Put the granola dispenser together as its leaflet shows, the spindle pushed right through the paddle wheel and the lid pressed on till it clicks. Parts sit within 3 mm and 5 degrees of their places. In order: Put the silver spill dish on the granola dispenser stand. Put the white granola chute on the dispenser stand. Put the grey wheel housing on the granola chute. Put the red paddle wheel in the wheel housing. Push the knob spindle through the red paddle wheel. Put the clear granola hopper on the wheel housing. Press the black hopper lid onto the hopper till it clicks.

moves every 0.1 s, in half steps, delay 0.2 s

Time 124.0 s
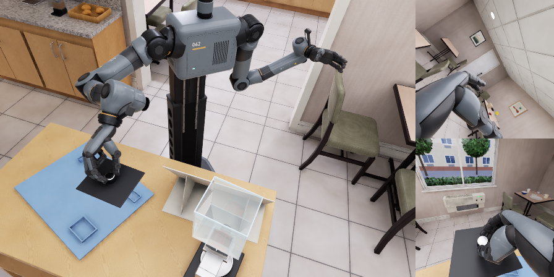C546 R441663367534583455420501441019t516531623i525567625m506566624r486542556e401666467 L644658525485486402401498516096t517513622i529394623m506393625r482393621e556715562

R589450459498500499500
R591454460498502499500
R594456463498502499500
R596456465498502499500e586468446
R597460467498504499500e589462453
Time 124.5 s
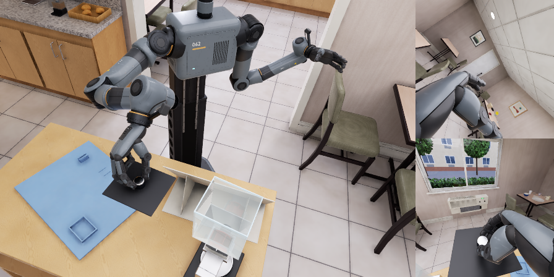C546 R467649354533583455419500442019t517531623i525567625m506565624r486543556e419657447 L644658525485486402401498516096t517513622i529394623m506393625r482393621e556715562

R600466472
R602472475498502499500
R604480480498502499500
R605490486498502499500
R602506496
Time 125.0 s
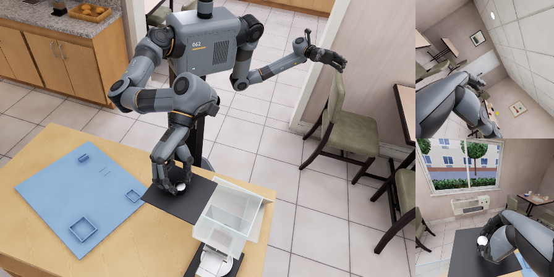C546 R493639345531583454417500444019t517531623i525567625m506565624r486543556e444648435 L645658525485486402401498516096t517513622i529394623m506393625r482393621e556715562

R592520503
R566530507
R542530507
R519520505
R506508502
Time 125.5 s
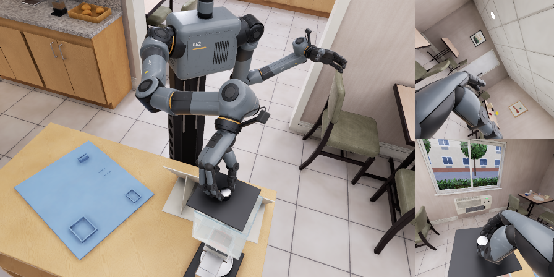C546 R519642343531583453417500445019t517531623i525567625m506565624r486543556e465645433 L645659525485486402401498516096t517513622i529394623m506393625r482393621e556715562

hold
hold
hold
hold
R501510502501498504500e496498499
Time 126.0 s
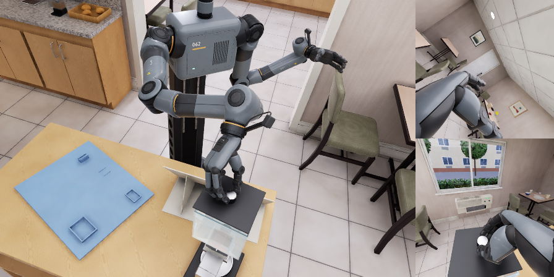C546 R521645344531583453417500445019t517531623i525567625m506565624r486543556e467646434 L645658525485486402401498516096t517513622i529394623m506393625r482393621e556715562

R503520505502496507500e496502499
R503520505e498508499
R501514502e501506498
R502510501499500502500e498504501
R499506502
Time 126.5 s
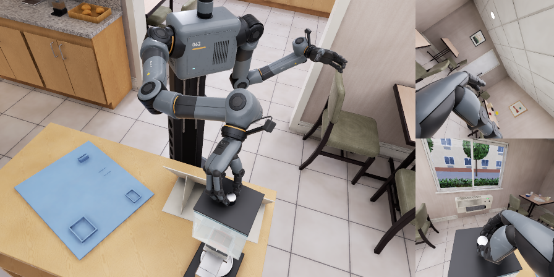C546 R522649344529584455418498443019t517531623i525567625m506565624r486543556e466647434 L645658525485486402401498516096t517513622i529394623m506393625r482393621e556715562

R499506502
R498504499
R498504499
hold
hold
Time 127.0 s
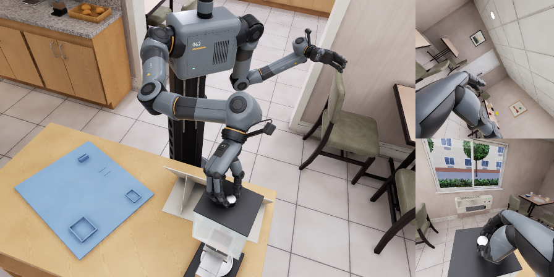C546 R522650344529584454418497443019t517531623i525567625m506565624r486543556e466648434 L645658525485486402401498516096t517513622i529394623m506393625r482393621e556715562

hold
R500504500
R501508498
R503514497
R503520495
R503526495
R504530493
R504532491t503531487m500485494
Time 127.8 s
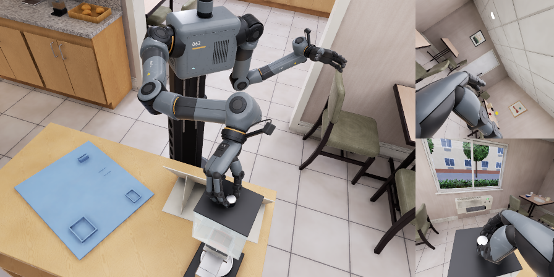C546 R522650344529584453418497443019t518531623i525567625m506565624r486543556e466648434 L644658526485486402401498516096t517513622i529394623m506393625r482393621e556715562

R504532491t503532486i499482494
hold
R503530490
R502522492
R502512494
R499502496
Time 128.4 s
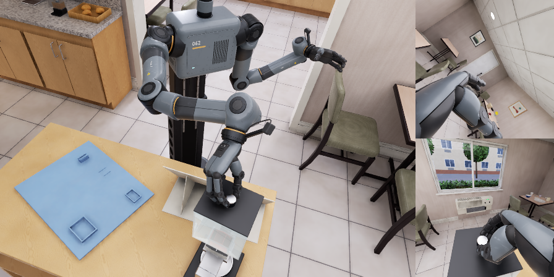C546 R522651344529583453418496443019t518531623i525567625m506565624r486543556e466649434 L644658526485486402401498516096t517513622i529394623m506393625r482393621e556715562

R498494499
R500492500
R499492502
hold
hold
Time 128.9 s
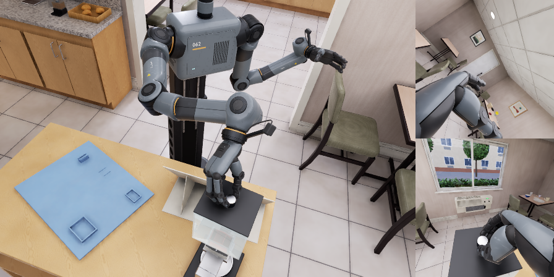C546 R522650344528584455418497444019t517531623i525567625m506566624r486543556e466648434 L645658525485486402401498516096t517513622i529394623m506393625r482393621e556715562

hold
hold
R499500502
R499504502498502499500t504524491i499486496m500488495
R499504502t501509498i500495499m500496499
R499504502500502500500t500499500i500501500m500501500
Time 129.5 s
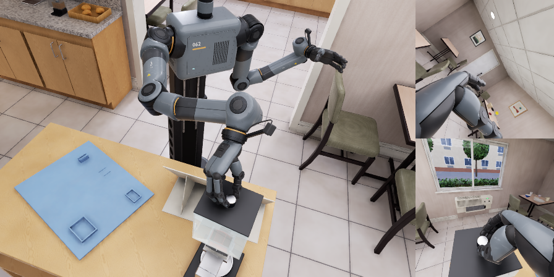C546 R522650344529584454417497444019t516531623i525567625m506566624r486543556e466648434 L645658525485486402401498516096t517513622i529394623m506393625r482393621e556715562

Rt500499500i500501500
R498500499t500498500i500502500m500502500
R495480505t500498500i500502500m500502500
R490456514t500498500i500503500m500503500
R484446529t500490500i501507500m500508500r500498504
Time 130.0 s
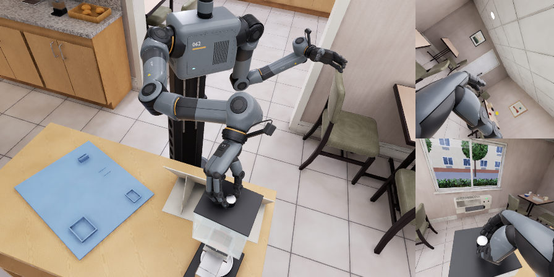C546 R522650344528584454417497445024t517528623i526570625m506568625r486543556e466649434 L645658525485486402401498516096t517513622i529394623m506393625r482393621e556715562

R480450546t500485500i501512500m500513500r500497506e474492497
R471460565t500482500i501515499m500517500r500497507e459502498
R465470578t500481501i502517500m500518500r500499506e452510500
R465474578t500481501i502518500m500518500r500500504e444498502
R469476571t501483500i501515500m500518500r500500503e423452503
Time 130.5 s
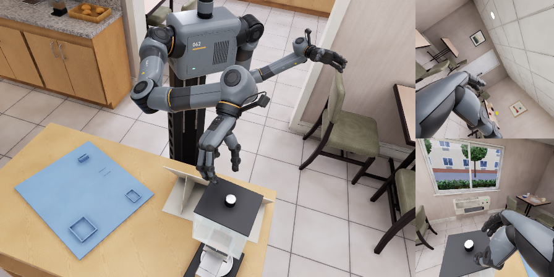C546 R516638356528584453417497445055t516512623i527584625m506583625r487540563e460647433 L645658525484486402401498516096t517513622i529394623m506393625r482393621e556715562

R475482556t501484498i501511499m500515500e424434505
R479488540i501507498r500500501e444446508
R490494522e474472506
Re491490502
hold
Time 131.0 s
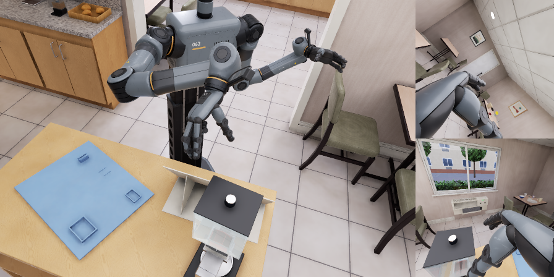C546 R510632372528584453417497445096t517488622i529604624m506606625r487540566e443638435 L644658525484486402401498516096t517513622i529394623m506393625r482393621e556715562

R501500498502500501500
hold
hold
hold
hold
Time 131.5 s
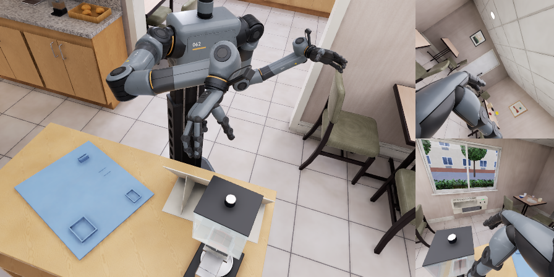C546 R510633372528584454417497445096t517487622i529602625m506606625r487540567e442636435 L645658525485486402401498516096t517513622i529394623m506393625r482393621e556715562

hold
hold
hold
hold
hold
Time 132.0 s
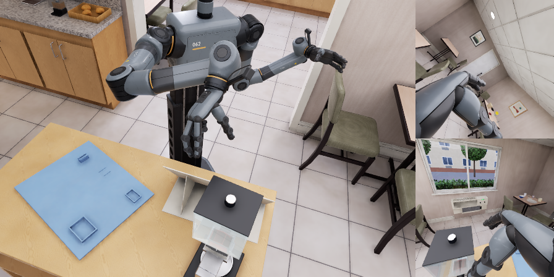C546 R510633372528584454417497445096t517487622i529602625m506606625r487540567e442636435 L645658525485486402401498516096t517513622i529394623m506393625r482393621e556715562

hold
hold
hold
hold
hold
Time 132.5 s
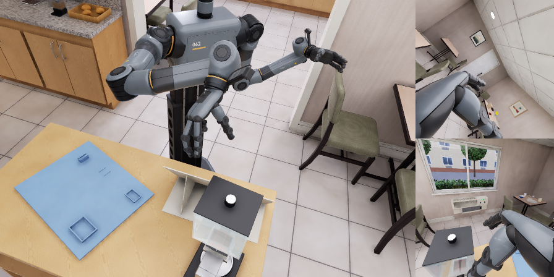C546 R510633372528584454417497445096t517487622i529602625m506606625r487540567e442636435 L645658525485486402401498516096t517513622i529394623m506393625r482393621e556715562

hold
hold
hold
hold
hold
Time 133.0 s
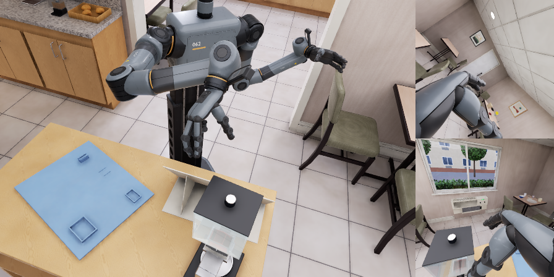C546 R510633372528584454417497445096t517487622i529602625m506606625r487540567e442636435 L645658525485486402401498516096t517513622i529394623m506393625r482393621e556715562

done
